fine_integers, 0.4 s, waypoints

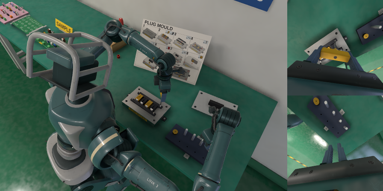R 381 -401 183, -1 0 -100, 97 -24 -1, 16. L 400 -65 160, 0 -1 -100, -50 -87 1, 75. Base. Camera -48 -517 944, 37 49 -79, 82 -57 2
38130,-40093,18274,-24744,-19330,135,1593,40044,-6513,15977,30280,-8101,-20,7549,0,0,0

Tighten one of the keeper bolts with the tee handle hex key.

38131,-40095,18244,-24743,-19326,138,1593,40042,-6768,15866,30916,5212,22,6584,-1,3,0
